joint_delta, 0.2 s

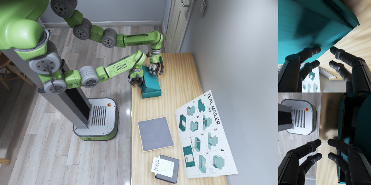R joints -24 -11 71 39 50 -131 65, 457 -21 919, -10 -1 -99, 99 13 -10, 13, tips 18 -14 147, 18 15 147, -18 15 147, -18 -14 146. L joints -6 18 39 44 65 -113 -91, 615 26 954, 7 -47 -88, 75 61 -27, 19, tips 19 19 147, 18 -16 146, -18 -19 146, -18 19 146. Torso joints 793. Base. Camera 475 -674 1867, 1 51 -86, 100 -2 -1

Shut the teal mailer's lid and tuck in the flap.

R500494503503504495505502t500500500i500503500m500500499 L499487500508495504497507t499501500i500493503m500500500r500500500 T496 B500500500
